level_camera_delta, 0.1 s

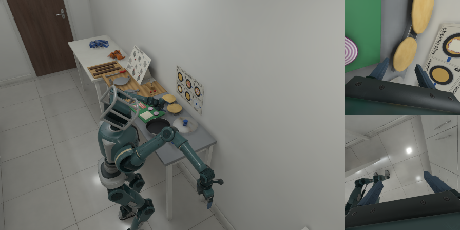R 186 1256 779, 0 100 0, 39 0 -92, 110. L -41 1369 1765, 65 64 41, 54 -77 34, 70. Base. Camera 1439, 0 64 77, 100 -1 0

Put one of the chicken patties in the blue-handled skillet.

R500500500 L509513507500500500500
